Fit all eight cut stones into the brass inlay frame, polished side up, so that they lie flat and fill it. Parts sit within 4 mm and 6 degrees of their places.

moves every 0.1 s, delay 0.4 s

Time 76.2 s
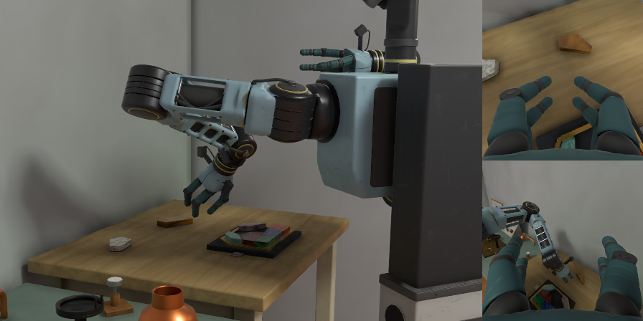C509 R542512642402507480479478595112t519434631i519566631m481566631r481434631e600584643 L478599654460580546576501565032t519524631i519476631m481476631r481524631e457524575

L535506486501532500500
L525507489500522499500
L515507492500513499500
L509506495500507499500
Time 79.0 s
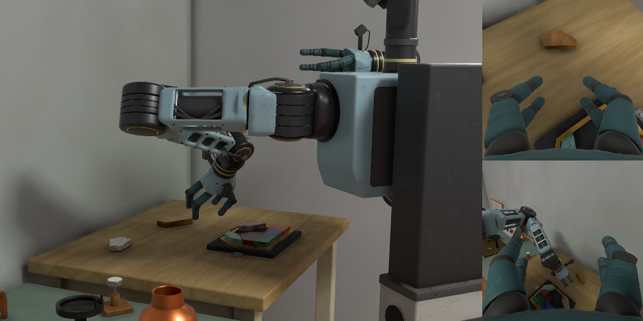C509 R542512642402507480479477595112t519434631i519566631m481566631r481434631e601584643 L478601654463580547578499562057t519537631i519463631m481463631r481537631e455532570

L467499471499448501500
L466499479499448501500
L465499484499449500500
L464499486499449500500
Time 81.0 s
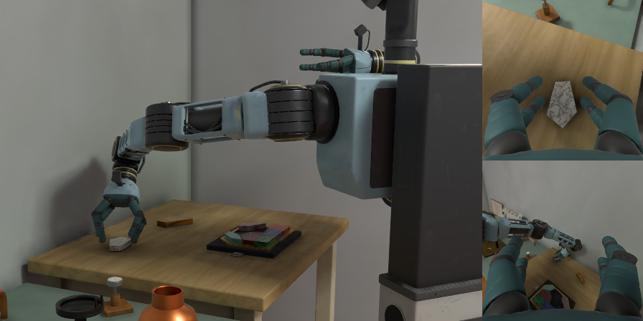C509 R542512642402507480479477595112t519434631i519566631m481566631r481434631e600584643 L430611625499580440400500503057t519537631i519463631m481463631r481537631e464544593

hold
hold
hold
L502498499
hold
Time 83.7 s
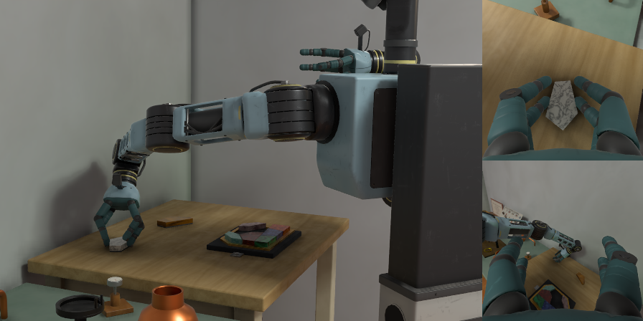C509 R542512642402507480479477595112t519434631i519566631m481566631r481434631e600584643 L430612625498580440400500503032t519524631i519476631m481473632r481527632e464544593

Lr500490497
Lm500511497
Lr500489497
Lm500511497
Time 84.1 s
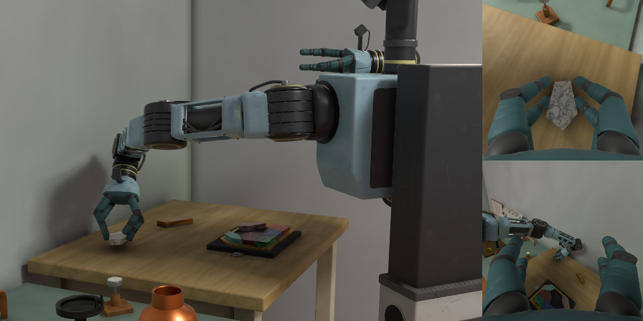C509 R542512642402507480479477595112t519434631i519566631m481566631r481434631e600584643 L430608625498580440400500503032t519524631i519476631m481473632r481527632e463542591

Lm500512497r500488497
L502497500500501500500
L504491500500503500500m500513497r500487497
L508485501500508500500
L514482503500518500500m500514496r500486497
L522483505500528500500
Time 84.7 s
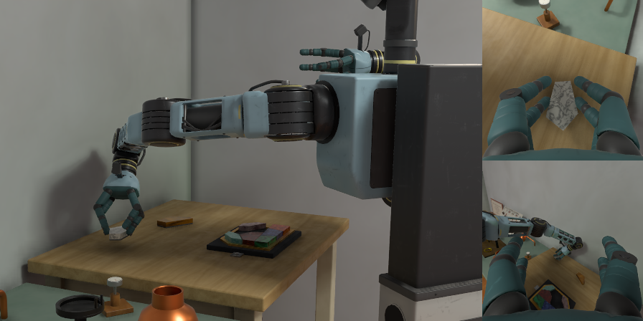C509 R542512642402507480479477595112t519434631i519566631m481566631r481434631e600584643 L430605625498580440400500503032t519524631i519476631m481474631r481527631e462541591

L529487507500538500500r500485496
L535492509500545500500m500515496
L538496510500549500500
L539498511499550500500r500484496
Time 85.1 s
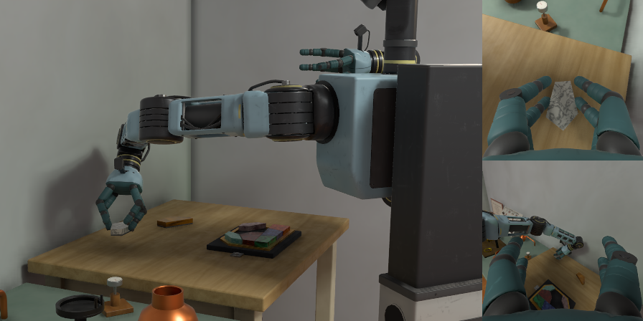C509 R542512642402507480479477595112t519434631i519566631m481566631r481434631e600584643 L431602626493580440401500512032t519524631i519476631m481474631r481526631e461539589

L540498511500551500500m500516496
L540499511499551499500r500483496e497493490
L540499512500551499500r500483495e497493489
L540499512500551499500m500517495r500482495e497494488
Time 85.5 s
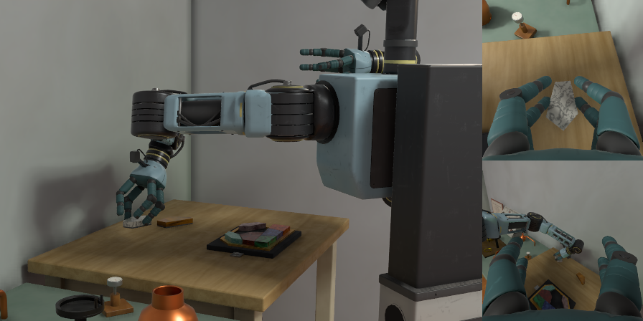C509 R542512642402507480479477595112t519434631i519566631m481566631r481434631e600584643 L441599629466580450417499556032t519524631i519476631m481474631r481526631e458536582

L540499514500551499500e497497487
L540499517500551500500m500518495e497497488
L537499527500551500500r500482495e498496493
L534499536500552500500r500481494
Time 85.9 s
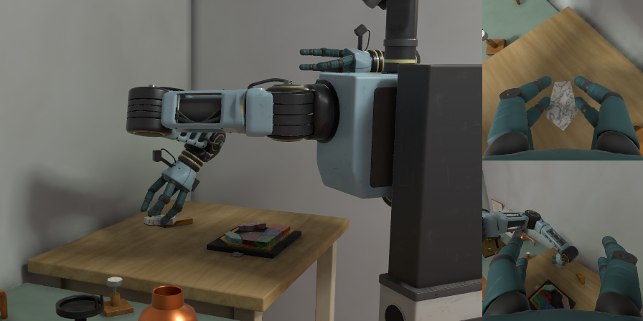C509 R542512642402507480479477595112t519434631i519566631m481566631r481434631e600584643 L452599634444580477461500592032t519524631i519476631m481474631r481526631e457534578

L533499539500552500500m500519495
L533499536500552500500m500519494
L536499527500552500500m500520494r500480494
L538499518500552499500
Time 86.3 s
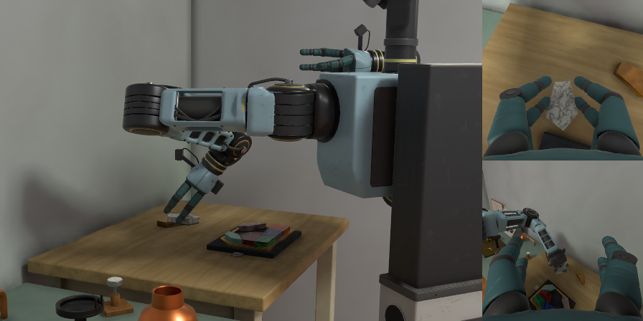C509 R542512642402507480479477595112t519434631i519566631m481566631r481434631e600584643 L465599640440580511518500598032t519524631i519476631m481474631r481526631e456532574

L542499507500552499500e496498475
L544500498501551499500m500521494r500479494e496498472
L546503490501548499500r500479493e497499474
L545505486501544499500m500522493e498501478
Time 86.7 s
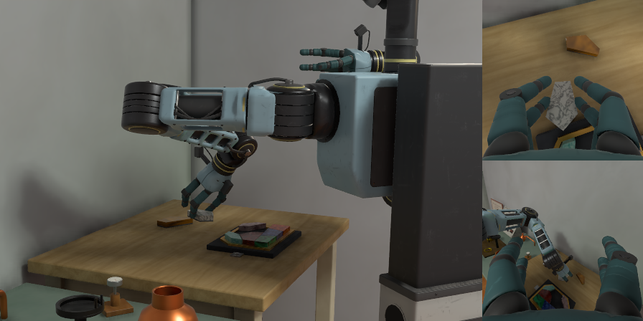C509 R542512642402507480479477595112t519434631i519566631m481566631r481434631e600584643 L476599653456580541570501572032t519524631i519476631m481474631r481526631e456532572

L537507486500534499500r500478493e500502486
L527508488500525499500e500502491
L517508492500515499500
L510507495500509500500m500523493r500477493
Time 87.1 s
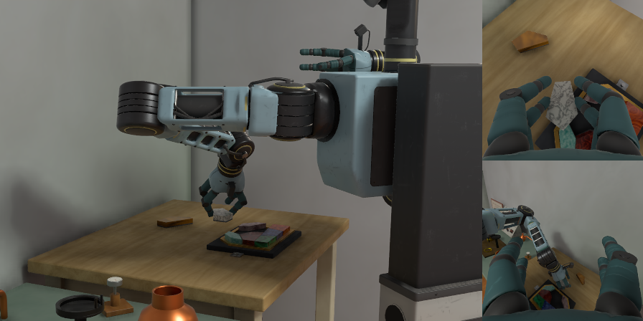C509 R542512642402507480479477595112t519434631i519566631m481566631r481434631e601584642 L491599654486580558598501522032t519524631i519476631m481474631r481526631e455531564

L506505497r500477492
L503502498m500524492
hold
Lr500476492
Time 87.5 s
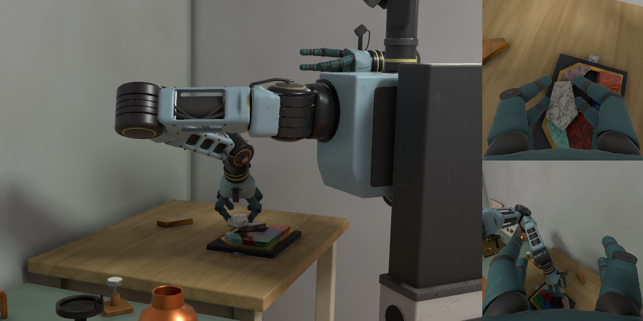C509 R542512642402507480479477595112t519434631i519566631m481566631r481434631e601584643 L501602650507580560599500489032t519524631i519476631m481474631r481526631e455532560

hold
Lm500525492
L501499500t500503500i500497500m500522492r500478492
L501500501499501500500r500479492
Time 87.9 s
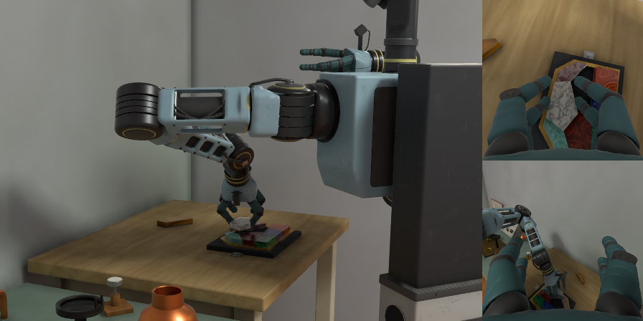C509 R542512642402507480479477595112t519434631i519566631m481566631r481434631e600584643 L503603650509580559599500485032t519524631i519476631m481474631r481526631e455532560

L501501502498501500500t500502500
L501502501
L501503500
L501505500m500521493
L501507500r500479493
L502509499m500520493
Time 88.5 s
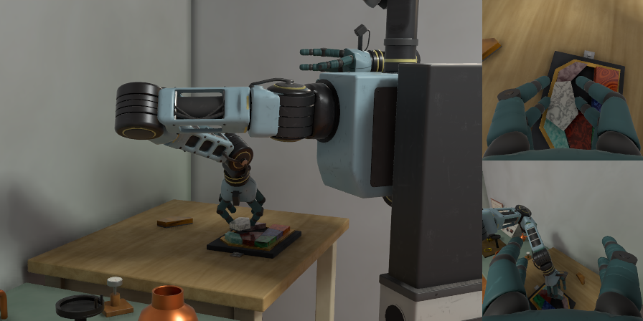C509 R542512642402507480479477595112t519434631i519566631m481566631r481434631e600584643 L502604650509581558599500484037t519527631i519474631m481474631r481526631e455532561

L502509499
L501508499
L501506499
Lm500520493
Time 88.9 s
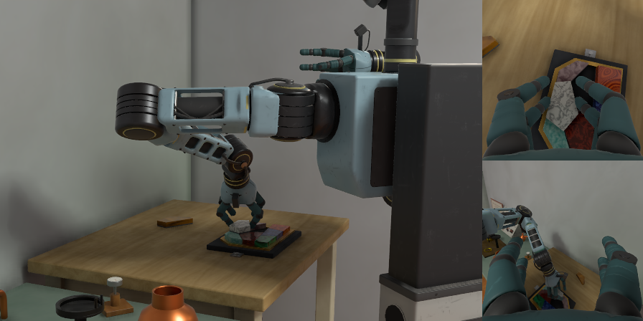C509 R542512642402507480479477595112t519434631i519566631m481566631r481434631e600584643 L502606650510581558599500484037t519527631i519473631m481474631r481526631e455532562

Lm500519493
Lr500480493
hold
hold
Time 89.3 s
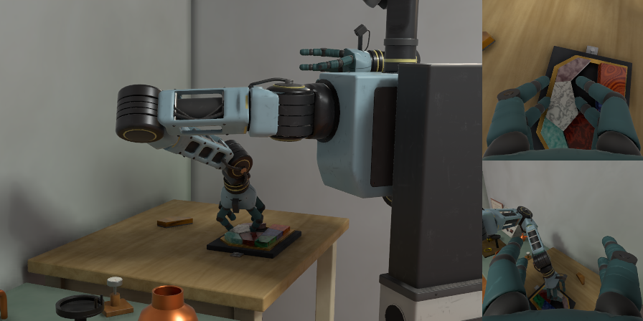C509 R542512642402507480479477595112t519434631i519566631m481566631r481434631e600584643 L502608650510581558599500484037t519527631i519473631m481474631r481526631e455534562

Lt500512500i500488500m500507497r500492497
Lt500513500i500486500m500502498r500497498
Lm500500499r500499499
Lm500498500r500501499
Li500498500m500496501r500503500
Lt500501500m500493501r500505500
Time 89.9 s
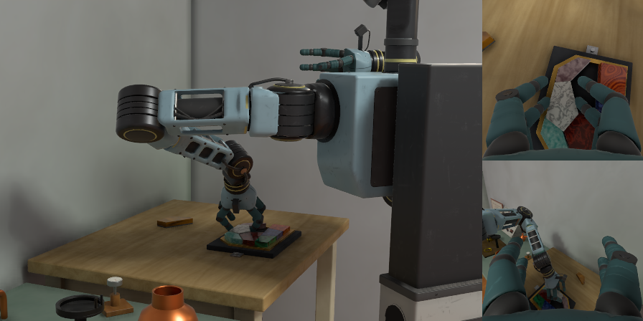C509 R542512642402507480479477595112t519434631i519566631m481566631r481434631e601584643 L502608650509581558599500484049t519533632i519468631m481474630r481527630e455534563

Lm500491501r500508501
Lm500490501r500509501
Lm500493501r500508501
hold
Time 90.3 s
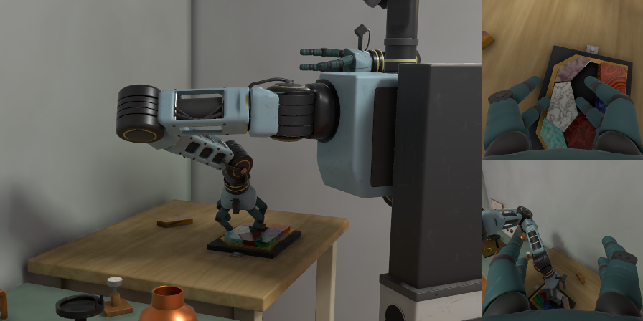C509 R542512642402507480479477595112t519434631i519566631m481566631r481434631e600584643 L502609650509581558599500484063t519540631i519460631m481472630r481529630e455534563

Lm500497500
hold
Lm500499500
hold
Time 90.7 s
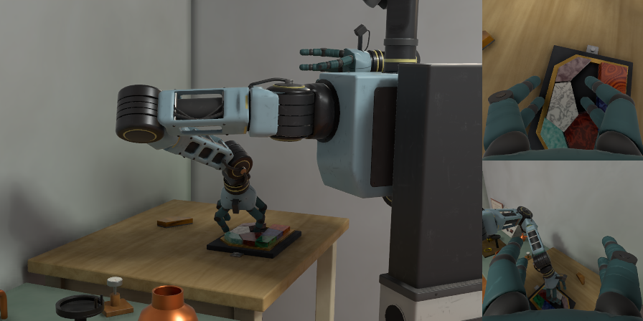C509 R542512642402507480479477595112t519434631i519566631m481566631r481434631e600584643 L502609650510581558599500484064t519540631i519460631m481462631r481538631e455534563

hold
L501491500t500499500i500501500m500501500
L500482501500501500500
L490477509501504500500
L477477519502509500500
L459484532503516499500
L445490543505520498500
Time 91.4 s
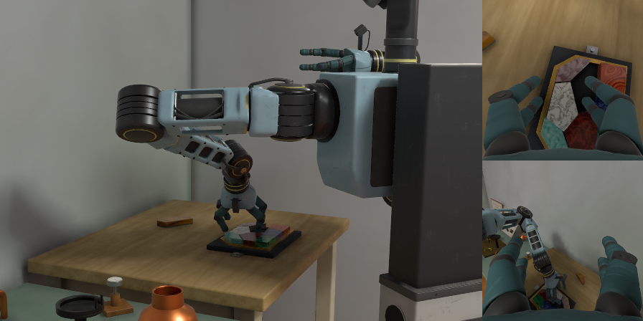C509 R542512642402507480479477595112t519434631i519566631m481566631r481434631e600584643 L502607650509581558599500484063t519540631i519460631m481460631r481540631e455534562

L434495551506523498500
L429496555507524498500
L429499556508525498500
L433504553508525497500
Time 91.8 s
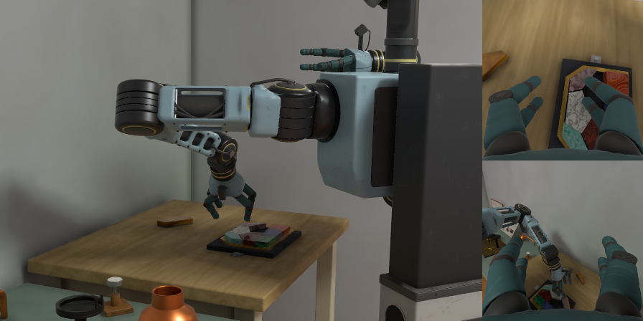C509 R542512642402507480479477595112t519434631i519566631m481566631r481434631e600584643 L494601657517580557596499473062t519539631i519461631m481460631r481540631e455531560

L447513544507521496500
L463522532505515497500
L481526517504509498500
L493524507
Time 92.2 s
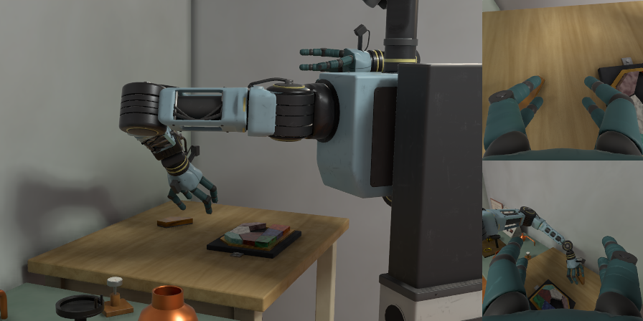C509 R542512642402507480479477595112t519434631i519566631m481566631r481434631e600584643 L471601674534577555585499448062t519539631i519461631m481460631r481540631e455532570

L500518500
L502512498e505513504
L502507498
hold
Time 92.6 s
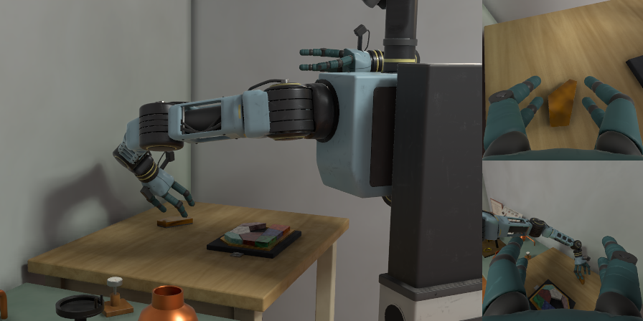C509 R542512642402507480479478595112t519434631i519566631m481566631r481434631e600584643 L458607685546572552575500434062t519539631i519461631m481460631r481540631e461543588

hold
hold
hold
Lt500494500i500506500m500506500r500494500
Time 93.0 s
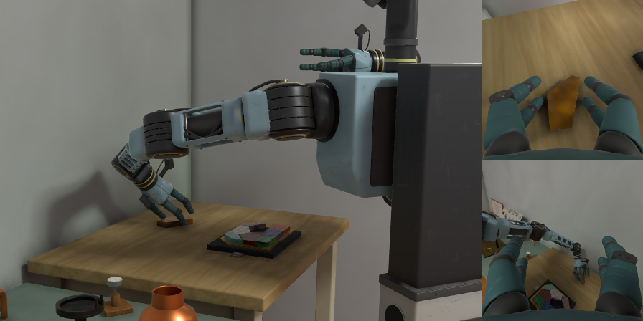C509 R542512642402507480479477595112t519434631i519566631m481566631r481434631e601584643 L458611685546572552575500433062t519539631i519461631m481460631r481540631e463547590

Lt500488500i500512500m500512500r500488500
Lt500488500i500512500m500512500r500488500
Lt500496499i500507499m500507499r500494499
Lt500485495i500523493m500523493r500477493
Lt500476491i500536484m500538484r500462484
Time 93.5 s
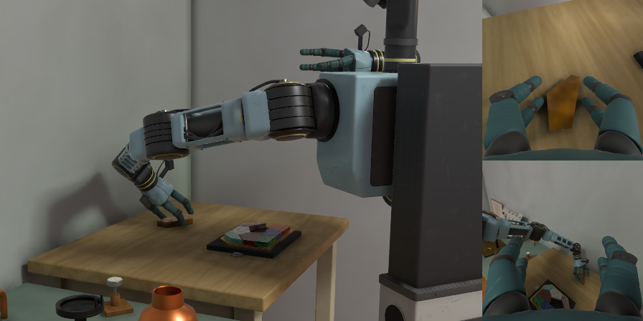C509 R542512642402507480479477595112t519434631i519566631m481566631r481434631e601584642 L458612685546572552575500434056t519536631i519463631m481463631r481537631e463547590

Lt500478491i500533484m500539483r500461483
Lt500511504i500484505m500502500r500497500
Lm500502501
Lr500496500
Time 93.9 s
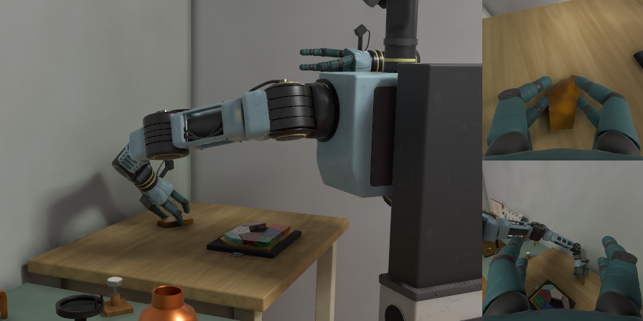C509 R542512642402507480479477595112t519434631i519566631m481566631r481434631e601584642 L458612685546572552575500434021t519520629i519482628m481472631r481529631e463547590

Lm500505500r500494500
Li500496501r500493500
L501498500m500507499
L501491500r500492499
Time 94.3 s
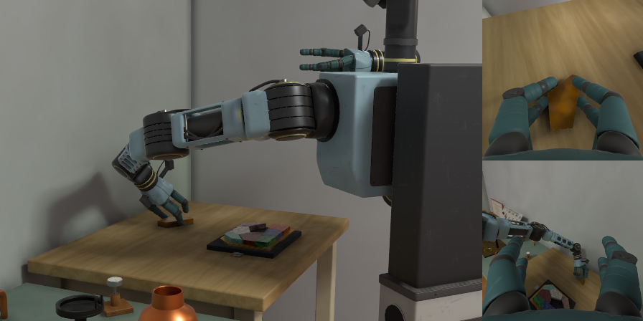C509 R542512642402507480479477595112t519434631i519566631m481566631r481434631e601584642 L458612685546572552575500434027t519523630i519480629m481470632r481530631e463547590

L503483499500499500500m500508499
L509471495500497500500r500491498
L519465489500494500500m500509498
L537467478499488501500m500510498r500490498
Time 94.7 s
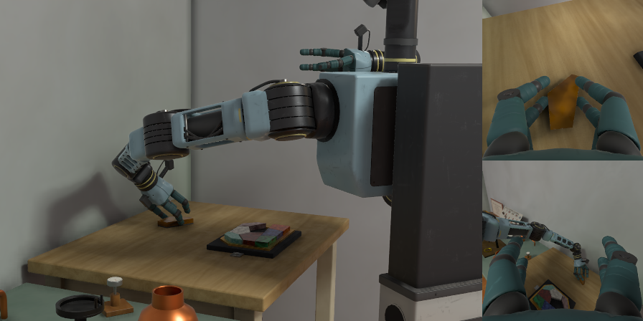C509 R542512642402507480479477595112t519434631i519566631m481566631r481434631e601584642 L458612685546572552575500434036t519526631i519474631m481470632r481529632e463547590

L555476468499483501500r500490498
L568486461500479500500m500511498r500489498
L575493458501478499500m500512497
L577496458501478498500r500488497
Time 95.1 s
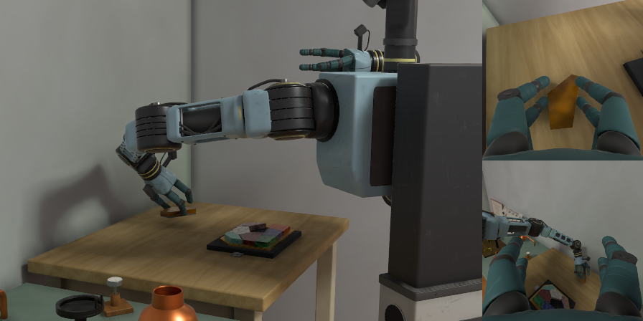C509 R542512642402507480479477595112t519434631i519566631m481566631r481434631e601584642 L461603683544572554578500437036t519526631i519474631m481470632r481529632e460543585

L577498459501479497500m500513497
L574499461501479497500m500513497r500487497
L569503464502479498500m500514497
L558504471502482499500e502516514
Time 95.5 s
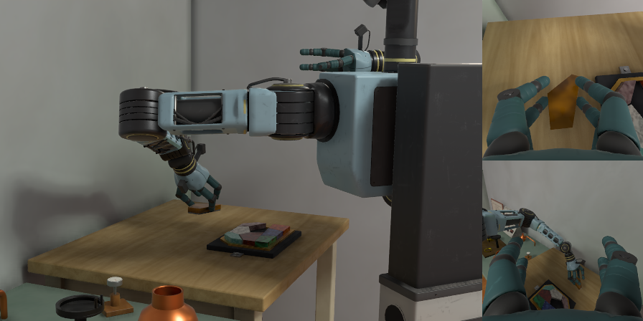C509 R542512642402507480479477595112t519434631i519566631m481566631r481434631e601584642 L480599672528574562590502457036t519526631i519474631m481471632r481529632e455534567

L544504479502486499500m500515496r500486496e502513518
L528504486502491499500r500485496
L517505491501494499500m500516496
L510504494r500484496
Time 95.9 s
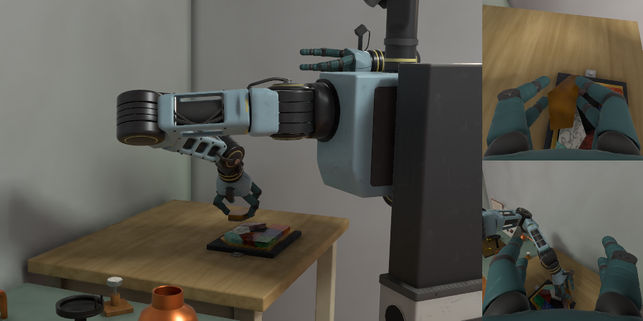C509 R542512642402507480479477595112t519434631i519566631m481566631r481434631e601584642 L503600659514573567598501479036t519526631i519474631m481471632r481529632e455535562

Lm500516496
Lm500517495
Lr500483495
Lm500518495r500482495
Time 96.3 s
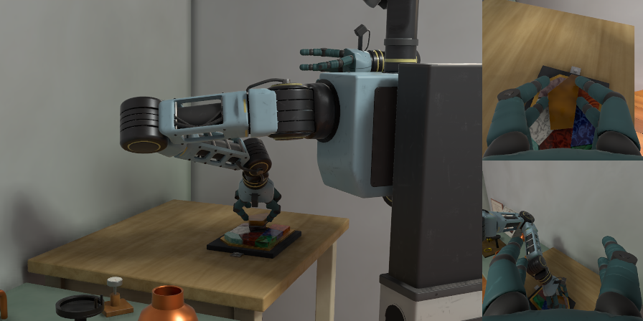C509 R542512642402507480479477595112t519434631i519566631m481566631r481434631e600584643 L512602654507572569600500490036t519526631i519474631m481471631r481529632e455539566

hold
Lm500518495r500481495
Lm500519495
L500500499t500503500i500497500m500516495r500484495
hold
L499500499500501500500
L500501500
L500502500
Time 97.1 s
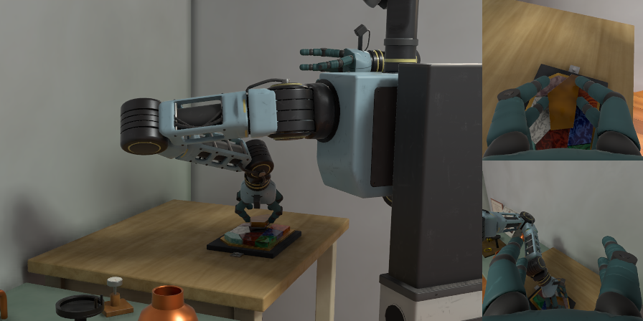C509 R542512642402507480479477595112t519434631i519566631m481566631r481434631e600584643 L513602654507572569600500491036t519526631i519474631m481472631r481529631e455540567

L501503500m500515496
L501504499
L501505499
L501505499
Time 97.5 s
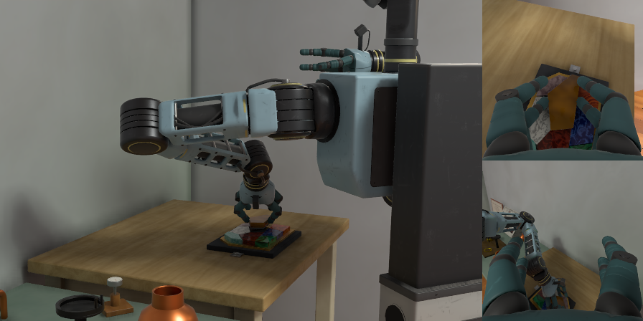C509 R542512642402507480479477595112t519434631i519566631m481566631r481434631e600584643 L513603654507572569600500490041t519529631i519471631m481472631r481529631e455540566

L501504499
hold
hold
hold
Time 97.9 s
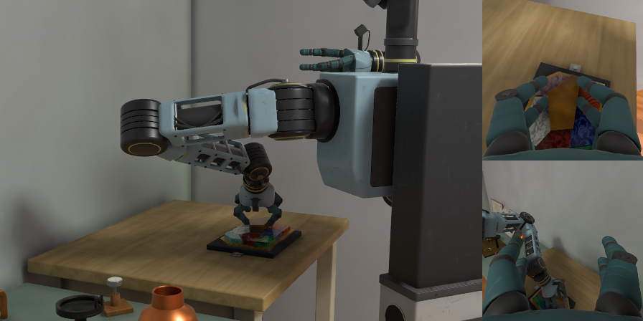C509 R542512642402507480479477595112t519434631i519566631m481566631r481434631e600584643 L513604654507572569599500490041t519529631i519471631m481471631r481529631e455541566

Lm500515497
L501500500
Lt500512500i500488500m500502499r500496499
Lt500514500i500486500m500498499r500501499
Lm500496500r500503500
Lm500495500r500505500
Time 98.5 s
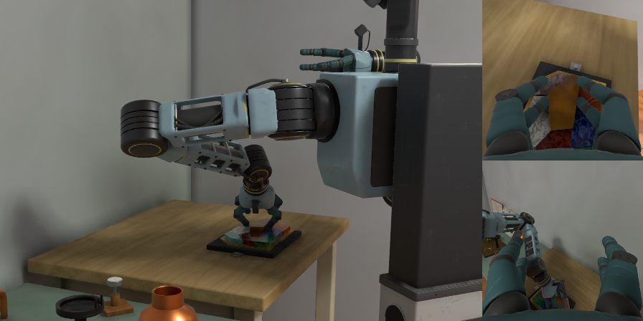C509 R542512642402507480479477595112t519434631i519566631m481566631r481434631e600584643 L513605654507572569599500490041t519529631i519471631m481471631r481529631e456541567

Li500498500m500493500r500509500
Lm500491500r500510500
Lm500491500r500508500
Lm500492500
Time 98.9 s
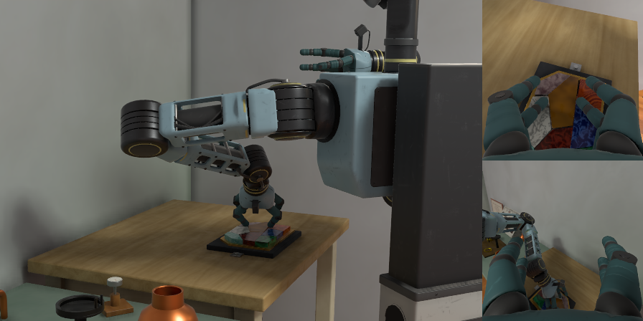C509 R542512642402507480479477595112t519434631i519566631m481566631r481434631e600584643 L513605654507572569599500490067t519542631i519459631m481469630r481531630e456541567

Lm500493500r500503500
hold
Lm500497501
Lm500500501
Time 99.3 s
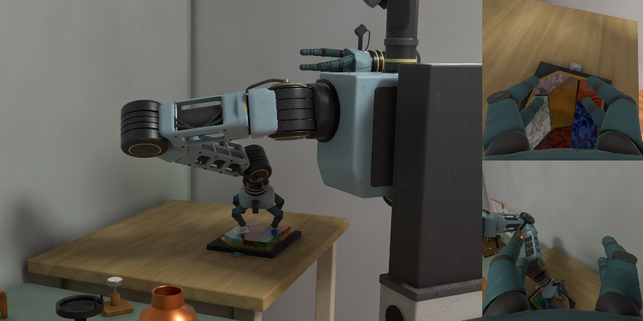C509 R542512642402507480479477595112t519434631i519566631m481566631r481434631e600584643 L513605654507572569599500490068t519542631i519458631m481460630r481540631e456541567

Lm500502500
Lm500502500
Lm500502500
Lm500502500
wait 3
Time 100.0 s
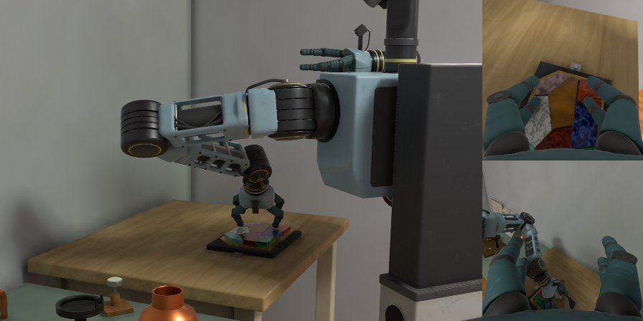C509 R542512642402507480479477595112t519434631i519566631m481566631r481434631e600584643 L512605654507572569599500490068t519542631i519458631m481457631r481542631e456541567

L501501500
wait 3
L502491499t500511500i500488500m500489500r500513500
L500482502t500523500i500477500m500474499r500528499
L493476516t500520500i500479500m500475499r500525499
L484474531t500512499m500486499r500513499
L472470543t500504500r500502500
L465464543i500498500e500478510
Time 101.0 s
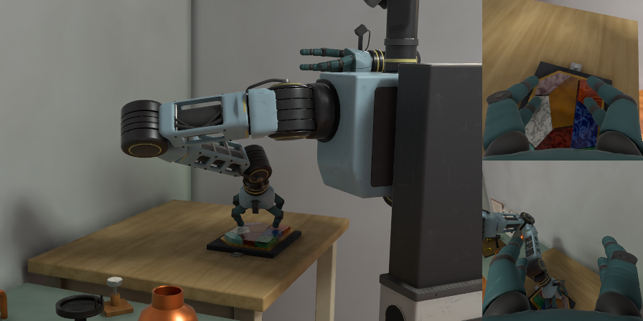C509 R542512642402507480479477595112t519434631i519566631m481566631r481434631e601584643 L513605654507572569599500490074t519545631i519455631m481456631r481545631e456541567

L473457514m500501501
L487454482
L497459469
L501468475
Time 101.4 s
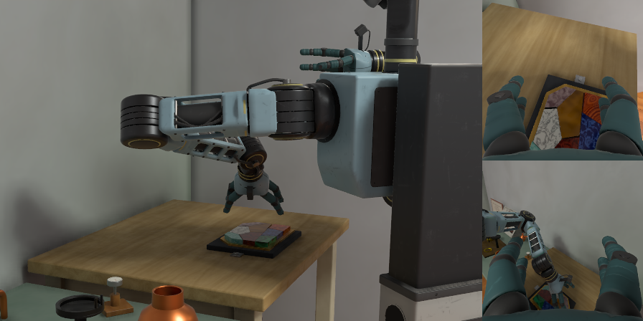C509 R542512642402507480479477595112t519434631i519566631m481566631r481434631e600584643 L508597662507572569599500490112t519566631i519435631m481433631r481567630e455537569

L499479488
L498489497
hold
L500497500
